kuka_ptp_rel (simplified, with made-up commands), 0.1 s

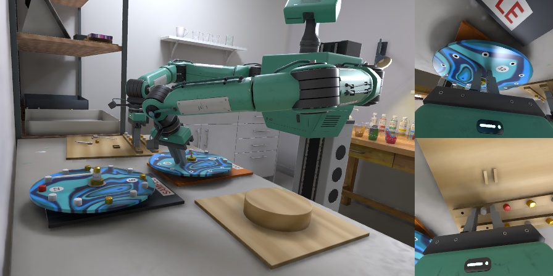R joints 93 46 -105 92 -88 77 -130, 633 -280 34, 0 1 -100, -8 -100 -1, 30. L joints 87 21 -99 73 122 -86 78, 595 46 52, -47 -26 -84, 50 -87 0, 13. Torso joints 556. Base. Camera 962 799 292, -51 -84 -19, -86 50 8

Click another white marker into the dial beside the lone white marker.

L: GRIP(12.7)
